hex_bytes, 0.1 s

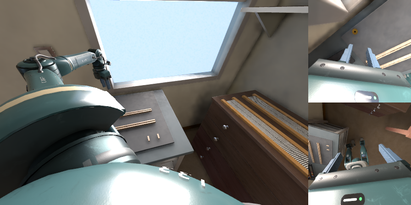R 363 76 56, 0 100 0, 68 0 -73, 110. L -333 397 608, -1 100 -1, 84 0 -54, 42. Base. Head 47 42. Camera 549, 0 67 74, 100 0 0

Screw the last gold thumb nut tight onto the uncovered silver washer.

80080080080080080000083A7C68AE80380872E9EF800800800800800
